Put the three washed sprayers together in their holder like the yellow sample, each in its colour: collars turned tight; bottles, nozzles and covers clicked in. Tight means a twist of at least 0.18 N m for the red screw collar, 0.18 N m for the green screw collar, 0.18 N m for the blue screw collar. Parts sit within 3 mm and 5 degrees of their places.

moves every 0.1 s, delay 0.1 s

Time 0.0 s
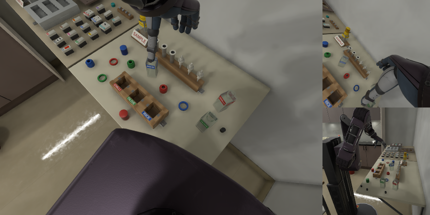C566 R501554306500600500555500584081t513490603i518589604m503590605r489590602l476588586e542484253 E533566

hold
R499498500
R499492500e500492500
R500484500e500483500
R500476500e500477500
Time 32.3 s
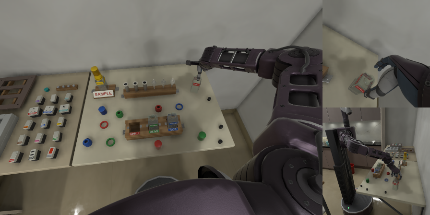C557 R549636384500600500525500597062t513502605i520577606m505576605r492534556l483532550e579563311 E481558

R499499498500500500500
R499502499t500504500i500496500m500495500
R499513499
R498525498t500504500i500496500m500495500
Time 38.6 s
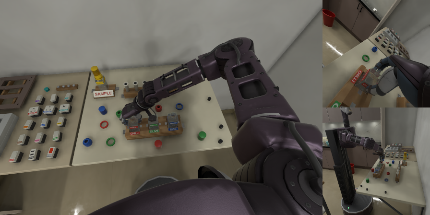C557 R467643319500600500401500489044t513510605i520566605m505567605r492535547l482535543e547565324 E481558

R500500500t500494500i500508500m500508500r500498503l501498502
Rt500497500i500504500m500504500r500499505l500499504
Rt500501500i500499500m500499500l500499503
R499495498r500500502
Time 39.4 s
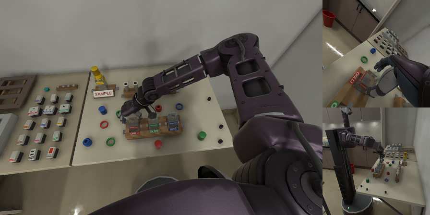C557 R467638319500600500401500489053t513506605i520572605m505572605r492534553l482533547e548563324 E481558

hold
R499497499
hold
hold
hold
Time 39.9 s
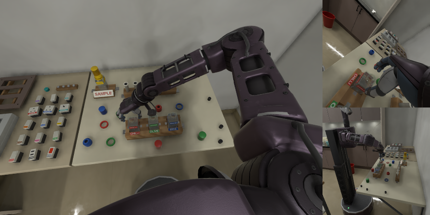C557 R467634319500600500401500489053t513506605i520572605m505572605r492534555l483533550e549559325 E481558

hold
hold
R499501499
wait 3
Ri500501500
Rt500496501i499505501m499491498
Rt500490500i496512500m499472483
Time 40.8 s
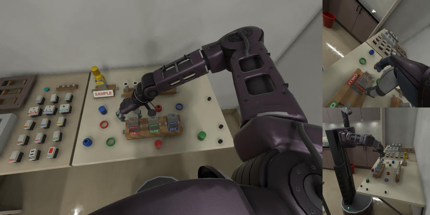C557 R467634319500600500401500489053t513506605i520572605m505571605r492534555l483533550e549559325 E481558

Rt500486499i494515499m499467467
Rt500487498i494512498m500477463
Ri498506498m501492474
Ri498502499m501498491
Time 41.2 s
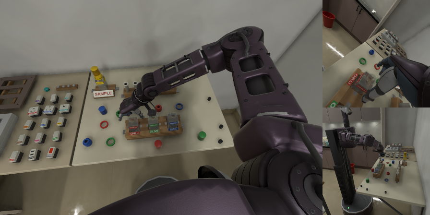C557 R467634319500600500401500489059t513491604i514589604m504537570r492534555l483533550e549559325 E481558

Rm500499496
hold
R497494499t500508500i499492498m500500498
R491484500t500511497i500488493
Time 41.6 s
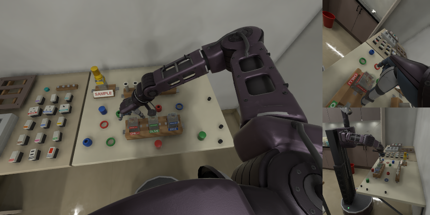C557 R467634319500600500401500489060t513490603i513587604m505536563r492534555l483533550e549559325 E481558

R479485503t500512494i500487490
R465498506501501500500t500513487i501491488
R456514508t500512496i500495501m500500499l500500499
R453522508500502500500t499501497i500499497m500500499l500499500
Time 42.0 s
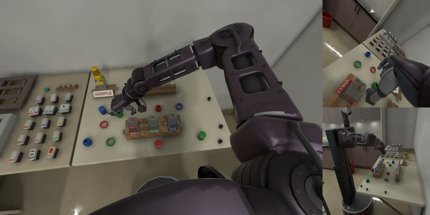C557 R457631321501600500400501490035t513506596i513570594m505537563r492534555l483533550e542557326 E481558

R454525508t500501499i500499499e453521496
R455526508501502501500t500508499i501489495m500500499r500500499l500500499
R456529508t500500498i500500498m500500501r500500501l500501500
R458532508501502501500t500501499i500500499m500500501
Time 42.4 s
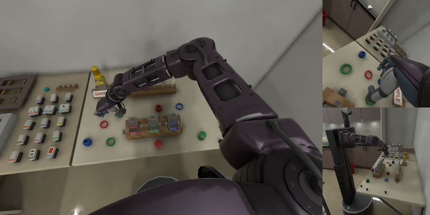C557 R440641325500600500400500492026t513512595i513565593m505537561r492534555l482533550e524565324 E481558

R464537507t499496496i499506499l500500501
R471541506t500498497i500503499
R481542503501501500500
R490538501
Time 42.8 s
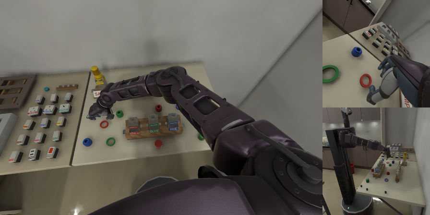C557 R426658328500600499400500494031t513509591i513570591m505537562r492534556l482533550e505585313 E481558

R497528499501501501500e489527479
R500515499
hold
hold
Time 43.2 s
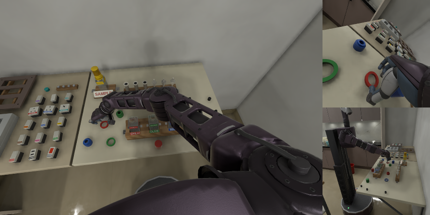C557 R425666328499600500400499495032t513509591i513570591m505537562r492534556l482533550e503592308 E481558

hold
hold
hold
R500501500
R501503501
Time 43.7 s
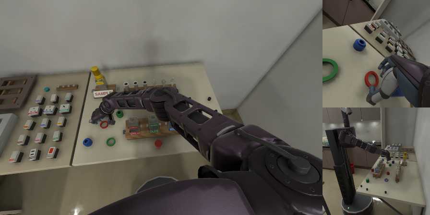C557 R425666328499600500400499495032t513509591i513570591m505537562r492534556l482533550e503592308 E481558

R500505500
R500506500e497508493
R500506499e497508493
R501507499e497506494
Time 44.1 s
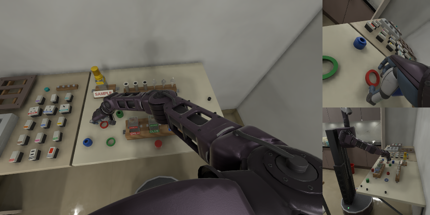C557 R425668328499600500400499495032t513509591i513570591m505537562r492534556l482533550e502594306 E481558

R500506499e496504495
R500506499
R499505499
R500500499
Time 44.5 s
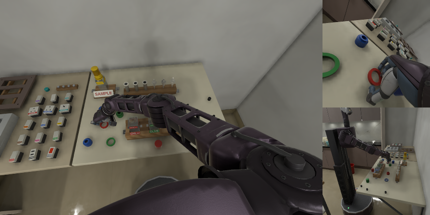C557 R425670328499600500400499495032t513509591i513570591m505537562r492534556l482533550e500596304 E481558

hold
hold
hold
hold
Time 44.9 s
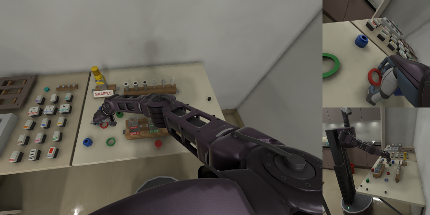C557 R425670328499600500400499495032t513509591i513570591m505537562r492534556l482533550e500596304 E481558

hold
R500500500t500503500i500496500
Rt500505500i500495500
hold
Rt501505500i501495500
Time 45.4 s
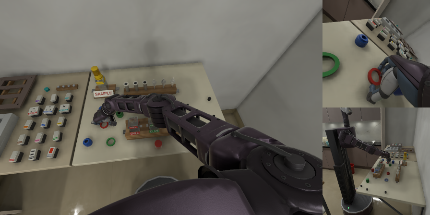C557 R425670329499600500400499495027t513512591i513566591m505537562r492534556l482533550e500596304 E481558

Rt501504500i501495500
Rt500500499i500499500
Rt500503499i500497499m500500499r500500498l500500499
Rt500506499i501494498m500500497l500500498
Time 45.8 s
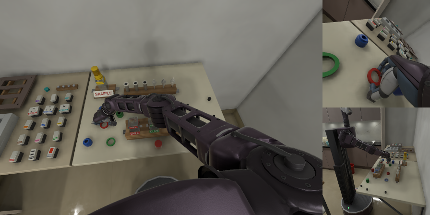C557 R425670328499600500400499495025t513513590i513564592m505537562r492534556l482533550e500596304 E481558

Rt500507499i501493498r500500497l501500498
R500495499t500507499i501492498m500500497l501500498
R500489499500498499500t501508498m500500497r500500498l501500498
R502480499500495499500i501492498r500500498l500500498
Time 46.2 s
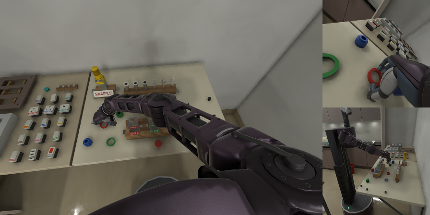C557 R425669328499600500400499494023t513514591i514563591m505537559r492534553l483533548e501596304 E481558

R504474498500492500500m500500497r499500498l500500498
R511466497500489500500r499500498l500500498
R519460495500485500500
R529457493500482500500m500500498r500500498l500500498e537477526
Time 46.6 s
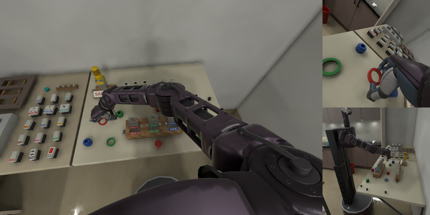C557 R428658328500600500402500482023t513515590i513563591m505537556r491534551l482533546e507591311 E481558

R536457492499480500500e541476523
R542459490499480500500
R544461489499480500500m500501498r500501498l500501499
R546463489499479499500
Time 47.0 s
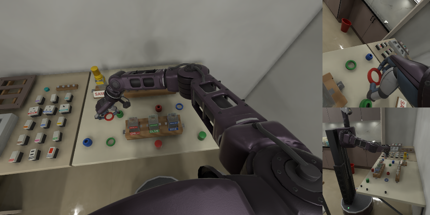C557 R445639324499600501411500454023t514515590i513563591m505537554r492534549l482533544e527580321 E481558

R546464489500479499500
R544473490500480499500
R542488490499481500500e530492501
R531506492499485499500
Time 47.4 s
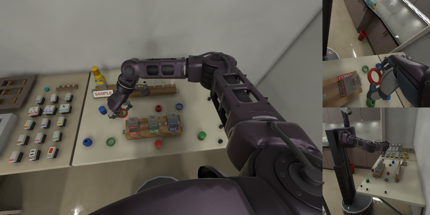C557 R461629321500600501425501434023t514515590i513563591m505538553r492534548l482534543e538575323 E481558

R516520495499491499500
R504522497
R499513499
hold
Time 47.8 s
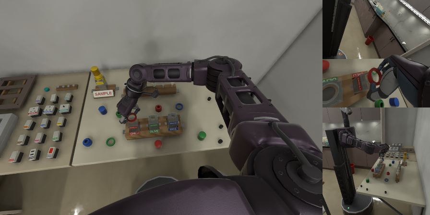C557 R467635319500600500433500426023t514515590i513563591m505538553r492534548l482534543e543577322 E481558

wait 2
R499500498
R498501498
R498502498
R499504499
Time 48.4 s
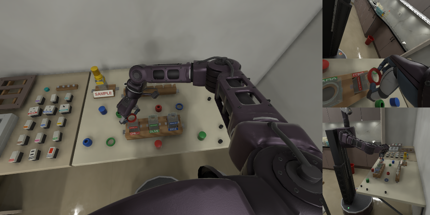C557 R467636319500600500433500426023t514515590i513563591m505538553r492534548l482534543e542578322 E481558

R500506499
R500506499
R499506499
R499505499
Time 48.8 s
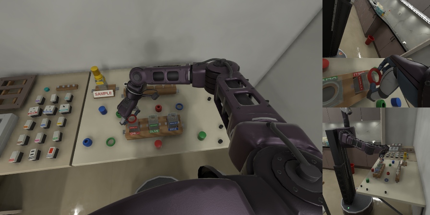C557 R467638319500600500433500426023t514515590i513563591m505538553r492534548l482534543e542580321 E481558

R499506499
R499506499
R500506499
R500505498
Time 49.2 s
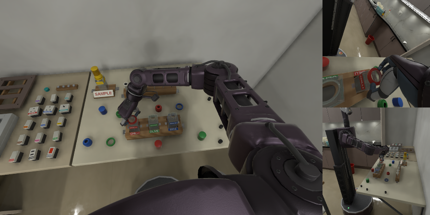C557 R467641319500600500433500426023t514515590i513563591m505538553r492534548l482534543e541581321 E481558

R499503498
R499501499
hold
hold
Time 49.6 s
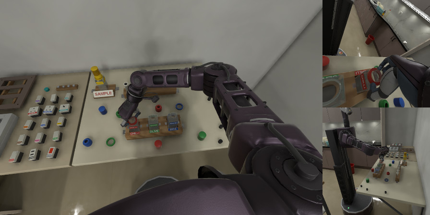C557 R467642319500600500433500426023t514515590i513563591m505538552r492534548l482534543e541582321 E481558

R499500499500499500500t500505500i501495499r500501500l500501500
Rt500501500i500499500r500501500l500501500
Rt499498500i500502500r500499500l500499500
Rt498496500i499504500r500499500l500499500
Rt498495500
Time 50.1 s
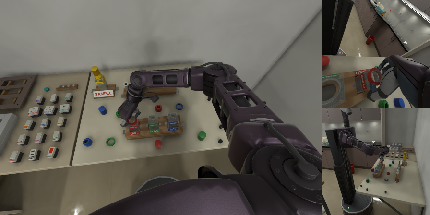C557 R467642319500600500433500425025t513514591i513565592m505538552r492535548l482535543e541582321 E481558

Rt500497500
Rt501499500i500501500
R499491499500502500500t501500500i500501500
R499476499500506500500
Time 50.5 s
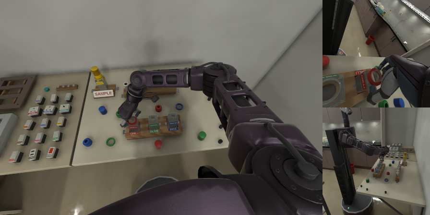C557 R467642319500600500433500425031t512510591i513568592m505538552r492534548l481534543e541582321 E481558

R490469494501514500500i500502500m500499503r500500502l501500501e508480506
R475475486501523500500m500499506r500501504l501499504
R461493479500529500500t500499500m500499507r500500504
R454513476500532500500m500500505
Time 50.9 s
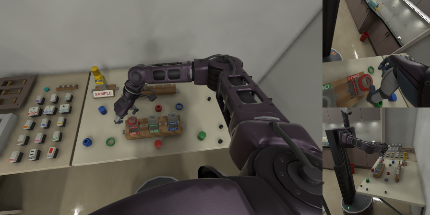C557 R462633317500600501421501439031t513510591i513569592m505537555r492534549l482533545e542576322 E481558

R456530477500532500500m500500504r500500502
R460539478500532501500r500500502l500500501
R467547481500532501500m500500502l500500501
R475552485500533501500r500500502l500500501
